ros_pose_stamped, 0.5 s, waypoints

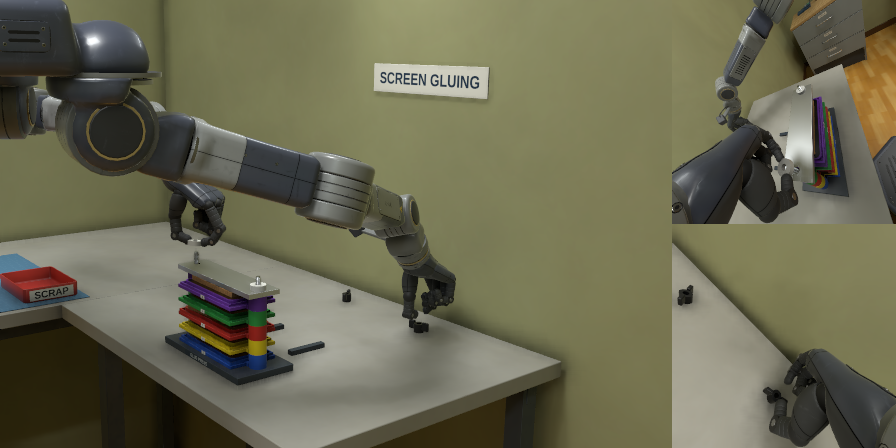R 714 -99 27, 0 0 -100, 98 21 0, 12, tips 18 27 107, 18 66 108, 6 43 74, -10 40 66, -22 39 60. L 367 97 167, 0 0 -100, -50 87 0, 9, tips 18 -30 107, 18 -63 108, 6 -45 63, -10 -43 56, -22 -42 51. Base. Camera -307 -1133 500, 61 77 -20, 79 -62 2
right_pose: {position: {x: 0.7136, y: -0.0991, z: 0.0265}, orientation: {x: -0.628, y: -0.778, z: -0.001, w: 0.001}}
right_gripper: {position: 0.0125}
right_thumb: {thumb_x: 0.0176, thumb_y: 0.0274, thumb_z: 0.1067}
right_index: {index_x: 0.0176, index_y: 0.0664, index_z: 0.1080}
right_middle: {middle_x: 0.0062, middle_y: 0.0434, middle_z: 0.0745}
right_ring: {ring_x: -0.0097, ring_y: 0.0402, ring_z: 0.0664}
right_little: {little_x: -0.0215, little_y: 0.0390, little_z: 0.0600}
left_pose: {position: {x: 0.3667, y: 0.0971, z: 0.1665}, orientation: {x: 0.258, y: -0.966, z: 0.002, w: 0.003}}
left_gripper: {position: 0.0093}
left_thumb: {thumb_x: 0.0181, thumb_y: -0.0296, thumb_z: 0.1065}
left_index: {index_x: 0.0177, index_y: -0.0629, index_z: 0.1078}
left_middle: {middle_x: 0.0064, middle_y: -0.0448, middle_z: 0.0630}
left_ring: {ring_x: -0.0102, ring_y: -0.0427, ring_z: 0.0560}
left_little: {little_x: -0.0220, little_y: -0.0418, little_z: 0.0510}
base: {forward: 0.0000, left: 0.0000, turn_left: 0.000}

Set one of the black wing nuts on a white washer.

right_pose: {position: {x: 0.7126, y: -0.1005, z: 0.0192}, orientation: {x: -0.630, y: -0.777, z: 0.000, w: 0.001}}
right_gripper: {position: 0.0130}
right_thumb: {thumb_x: 0.0179, thumb_y: 0.0268, thumb_z: 0.1064}
right_index: {index_x: 0.0173, index_y: 0.0665, index_z: 0.1084}
right_middle: {middle_x: 0.0062, middle_y: 0.0434, middle_z: 0.0746}
right_ring: {ring_x: -0.0105, ring_y: 0.0401, ring_z: 0.0657}
right_little: {little_x: -0.0213, little_y: 0.0390, little_z: 0.0601}
left_pose: {position: {x: 0.3667, y: 0.0955, z: 0.1616}, orientation: {x: 0.258, y: -0.966, z: 0.001, w: 0.003}}
left_gripper: {position: 0.0000}
left_thumb: {thumb_x: 0.0180, thumb_y: -0.0367, thumb_z: 0.1034}
left_index: {index_x: 0.0196, index_y: -0.0522, index_z: 0.1014}
left_middle: {middle_x: 0.0064, middle_y: -0.0443, middle_z: 0.0637}
left_ring: {ring_x: -0.0106, ring_y: -0.0424, ring_z: 0.0558}
left_little: {little_x: -0.0213, little_y: -0.0410, little_z: 0.0516}
base: {forward: -0.0001, left: 0.0001, turn_left: 0.000}
